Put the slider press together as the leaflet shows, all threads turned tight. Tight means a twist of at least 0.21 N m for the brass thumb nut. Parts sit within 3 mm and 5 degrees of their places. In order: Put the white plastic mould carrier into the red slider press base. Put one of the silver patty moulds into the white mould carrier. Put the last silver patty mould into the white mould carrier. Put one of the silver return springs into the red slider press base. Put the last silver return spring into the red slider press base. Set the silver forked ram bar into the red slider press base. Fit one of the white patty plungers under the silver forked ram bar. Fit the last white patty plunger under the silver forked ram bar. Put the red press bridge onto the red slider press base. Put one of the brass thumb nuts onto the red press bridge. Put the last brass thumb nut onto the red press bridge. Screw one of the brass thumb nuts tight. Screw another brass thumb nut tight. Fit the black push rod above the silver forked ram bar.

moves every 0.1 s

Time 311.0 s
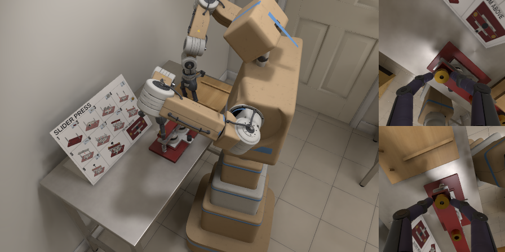C550 R500764512500600500567500426035t500474646i500525646e519665554 L471764465500600501471499596034t500526646i500475647e476667417

R502499500500442500500 L502499500499442501500
R501499500500442500500e503492494 L502499500499442500500
R501499500500441500500 L501499500500441500500
R501498500500442500500 L501499499500442500500
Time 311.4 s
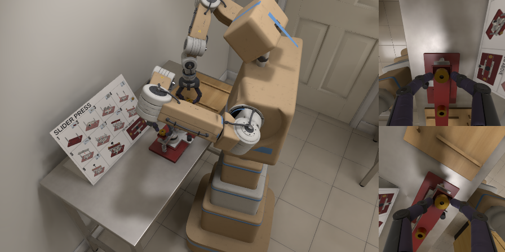C550 R500764512500600500600500503035t500474646i500525646e520661552 L471764465500600500408500540035t500526646i500475647e474671416

R502498500500442500500 L501499499500442500500e497508499
R502499500500441500500 L501499500500441500500e499503501
R501499500500442500500 L502498500500442500500e500500501
R501498500500441500500 L502499500500441500500
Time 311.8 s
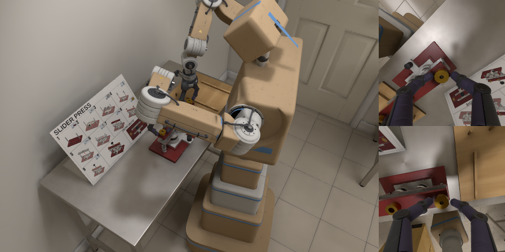C550 R500764512500600501570500571035t500474646i500525646e521658549 L471764465500600500406500466035t500526646i500475647e474673415

R501499500500441500500e504492492 L501499500500441500500e501500502
R501499500499441500500 L501499500500441500500
R501498500499440499500 L502498500500441500500e500500501
R501498500500440500500 L501499500500441500500e500499501
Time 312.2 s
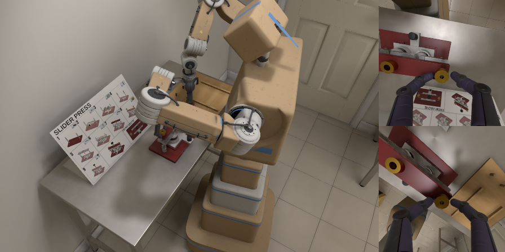C550 R500763512501600500479500598035t500474646i500525646e523655546 L471764465500600500476500403035t500526646i500475647e473673415

R501499500500441500500e500499497 L501499500500441500500
R501499500500441500500 L502499500500441500500e501498501
R501499500500441500500 L501499500500441500500
R502499500500445500500 L501498500500444500500
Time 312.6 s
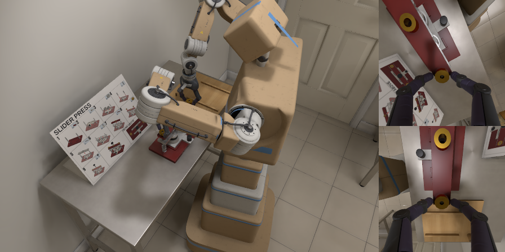C550 R500764512500600501412500547035t500474646i500525646e524653543 L471764465500600500559500419035t500526646i500475647e474673416

R502499500500466500500 L502498499500466500500
L501499499500487500500
L501499500
hold
hold
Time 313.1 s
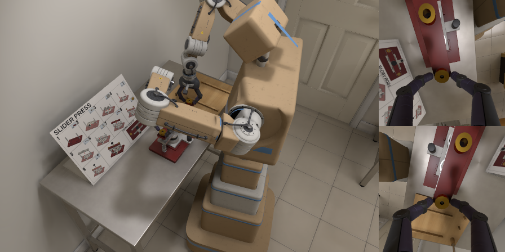C550 R500764512500600501404500528035t500474646i500525646e525652542 L471764465500600500574500433035t500526646i500475647e473675415

hold
R501499500500501500500t500505500i500496500 L502499500500501501500t500495500i500505500
R501499500500502500500 L502499500500503501500
R501499500500503500500t500505500i500496500 L501498500500503500500t500495500i500505500
R501498500500504500500t500501500i500496500 L501498500500503500500t500499500i500505500
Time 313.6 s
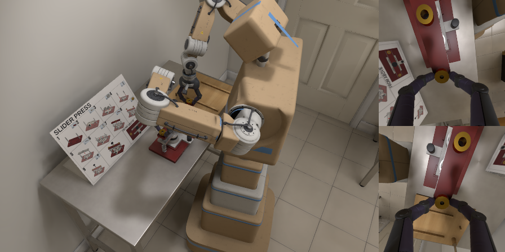C550 R500764511500600501405500531028t500478646i500522646e524652542 L471764465500600500572500431027t500522646i500478647e473674415

R501498500500504500500t500505498i500493498 L501499500500503500500t500495498i500508497
R501499500500507500500t500511496i500485495 L501499500500507500500t500488496i500516494
R501499500500525500500t500516494i500478491 L501499499500526500500t500483494i500522491e502494502
R501498500500546500500 L501498499500546500500t500484494
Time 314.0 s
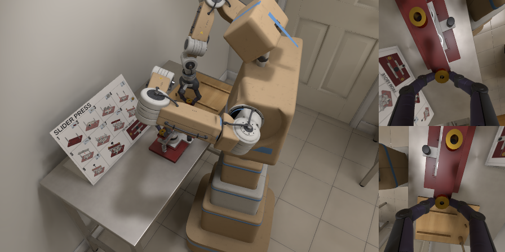C550 R500764511500600501412500548025t500479646i500520646e524653543 L471764465500600500558500419024t500521646i500480646e473673415

R501499500500556501500t500516494 L501498500500556500500t500484494i500522491
R501499500500558501500i500479491 L501498500500558500500
R501498500500558500500i500479492 L501498500500558500500e505489504
R501498500500559500500 L501499500500559500500
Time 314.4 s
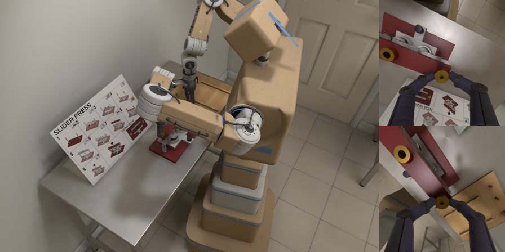C550 R500764511500600500477500597024t500480646i500520646e522656548 L471764465500600500479500402024t500520646i500480646e475670416

R501499500501559500500e497507505 L501498500500559501500
R501499500501557500500 L501498500500557501500
R502498500500557500500 L501498500500557500500
R501499500500558500500 L501498500499558500500e506490506
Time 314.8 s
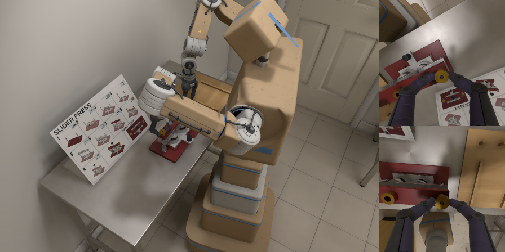C550 R500764511501600500559500581024t500480646i500520646e521660551 L471764465500600500412500453024t500520646i500480646e477666418

R501499500501558500500 L501498500500558500500
R502498500501558500500e497506504 L501498499500558500500
R502499500500558500500 L501499499500558501500
R502499500500559500500 L501498500500559501500
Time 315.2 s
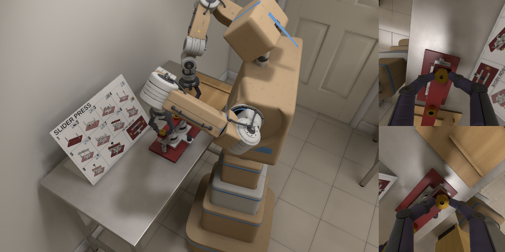C550 R500764512501600500598499518024t500480646i500520646e520663553 L471764465500600500404500527024t500520646i500480646e479662420

R502499500501558500500 L501498500500557500500e502498503
R501499500501558500500 L501498499500558500500e499502500
R501499500500557500500 L501498499500558500500
R502498500500557500500e498507504 L501499500500557501500e500501501
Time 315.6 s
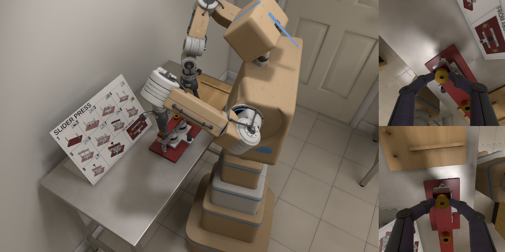C550 R500764512500600500570500429024t500480646i500520646e518667556 L471764465500600500467500595024t500520646i500480646e480661420

R502499500500558500500 L501499500500558501500
R501499500501558500500 L501498499500558500500e499503500
R501498500500558500500 L501498500500557500500
R501499500500559500500e498507502 L501499500500558500500e498503500
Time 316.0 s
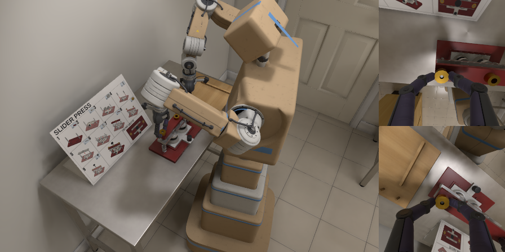C550 R500764512500600500503500400024t500480646i500521646e517671557 L471764465500600500541500591024t500520646i500480646e480661420

R502499500500558500500 L501498500500558500500
R501499499501558500500 L501498499500558500500
R501499500501559500500e500499500 L501499500500559500500
R501498500500554501500 L501499500500555500500
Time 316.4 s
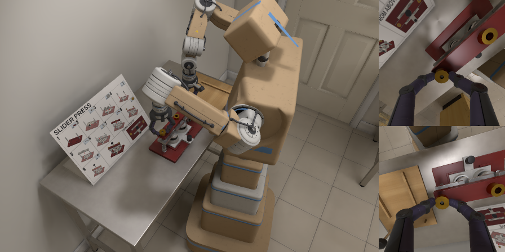C550 R500764512500600500419500441024t500480646i500520646e517672557 L471764465500600500598500519024t500520646i500480646e481659421

R501498500500535501500 L501498500500535500500
R501499500 L501498500500512500500
R501499500500502500500
hold
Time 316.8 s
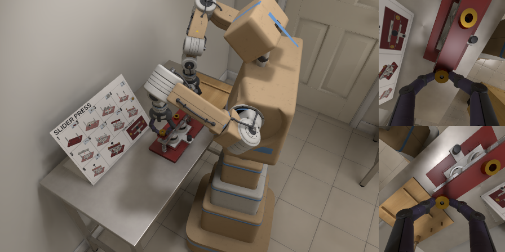C550 R500764512500600500405500469024t500480646i500520646e517673558 L471764465500600500599500488024t500520646i500480646e482658422

Rt500511496i500483494 Lt500488496i500517494
R501498500500498500500t500504499i500494498 L501498500500498501500t500496499i500506499
R501498500500493500500t500499500i500501500 L501498500500494501500t500501500i500499500
R501499500500475500500t500497500i500503500e501495498 L501499500500476500500t500503500i500497500
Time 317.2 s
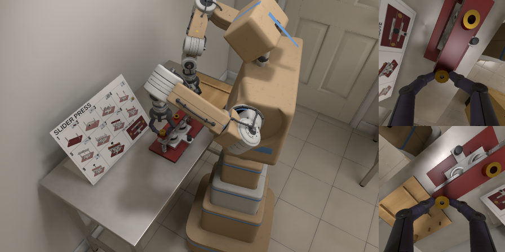C550 R500764512500600500406500465027t500479646i500522646e517673558 L471764465499600500600501492026t500522646i500479647e482658422

R501499500500456500500t500497500i500503500 L501499500500456500500t500504500i500496500
R501499500500445500500 L501499499500445500500
R502498499500442500500t500498500e502492496 L501499499500442500500
R502498500500441500500i500501500 L502499500500440500500
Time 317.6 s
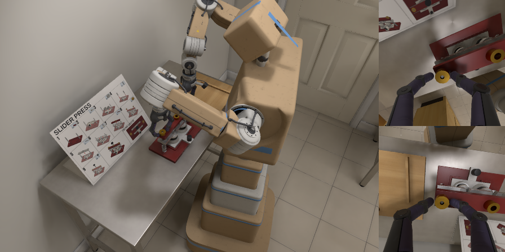C550 R500764512500600500455500411032t500476646i500524646e518669556 L471764465500600500579500561033t500525646i500476647e479661420

R501498500500442500500 L502498500500441500500i500499500
R501499500500441499500t500499500i500501500e503490495 L501499500500441500500
R501499500500442500500 L501499500500442500500
R501499500500442500500 L502499499500442500500
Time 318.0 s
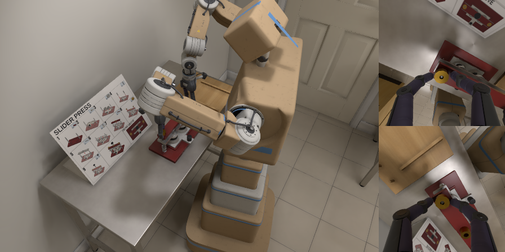C550 R500764512500600500549500413035t500474646i500525646e519665554 L471764465500600500492500600034t500526646i500475647e477666418

R502499499500441500500 L502499499500441500500
R502498500500441500500e503491494 L501499500500442500500
R501498500500441500500 L501499500500442500500
R501499500500441500500 L501499500499442500500e497508501
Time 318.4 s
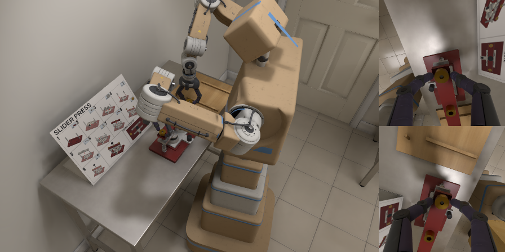C550 R500764512500600500598500482035t500474646i500525646e520662552 L471764465500600501419500558034t500526646i500475647e474671416

R501499500499441500500 L502499500499441500500
R502499500499442500500 L502499500500441500500
R502499500500442500500e503492492 L501499500500441500500e499502500
R501499500500440500500 L501499499500440500500
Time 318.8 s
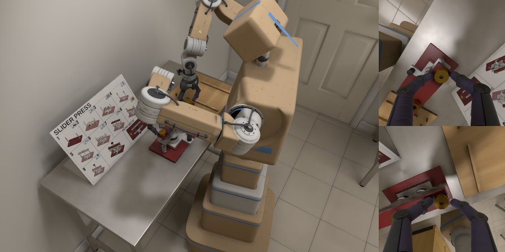C550 R500764512500600500583500556035t500474646i500525646e521658549 L471764465500600500401500485034t500526646i500475647e473673416

R501498500500441500500 L502498499500442501500e500501501
R501498500500440500500 L502499500500441500500e501499502
R501498500500442500500 L501499500500442500500
R501499500499441500500 L501498500500441500500e500500501
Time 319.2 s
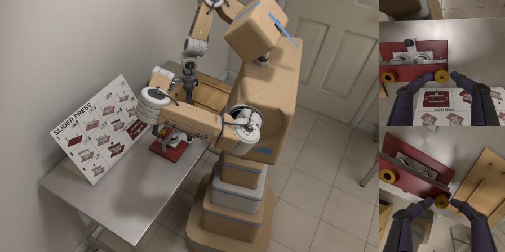C550 R500764512500600501500499600035t500474646i500525646e523655546 L471764465500600500457500410034t500526646i500475647e473673416

R501499500499442500500e501498498 L501498500500442500500e500499501
R501499500500441500500 L501499500500441500500e500500501
R501499500500442500500 L502499500501442500500e500500500
R501498500499442500500 L502499500501442500500
